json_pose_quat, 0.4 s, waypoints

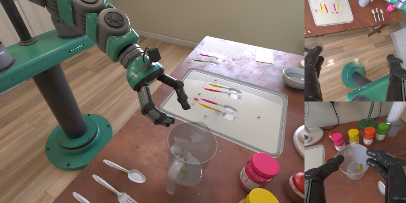R 902 -115 978, 84 -15 -52, -17 -99 0, 45, tips 0 -32 145, 12 30 146, -12 30 147. L 438 255 1195, 42 -39 -82, -29 -91 29, 126, tips 0 75 145, 12 -74 147, -12 -74 147. Camera 1024 -374 1275, -43 59 -68, 82 57 -2
{"right": {"position": [0.902, -0.115, 0.978], "rotation": [0.042, 0.870, -0.074, 0.486], "gripper": 0.045, "thumb": [0.000, -0.032, 0.145], "index": [0.012, 0.030, 0.146], "middle": [-0.012, 0.030, 0.147]}, "left": {"position": [0.438, 0.255, 1.195], "rotation": [0.178, 0.948, -0.108, 0.241], "gripper": 0.126, "thumb": [0.000, 0.075, 0.145], "index": [0.012, -0.074, 0.147], "middle": [-0.012, -0.074, 0.147]}}

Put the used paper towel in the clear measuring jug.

{"right": {"position": [0.878, -0.111, 1.003], "rotation": [0.045, 0.871, -0.074, 0.483], "index": [0.012, 0.031, 0.146], "middle": [-0.012, 0.031, 0.147]}, "left": {"rotation": [0.177, 0.948, -0.108, 0.241]}}
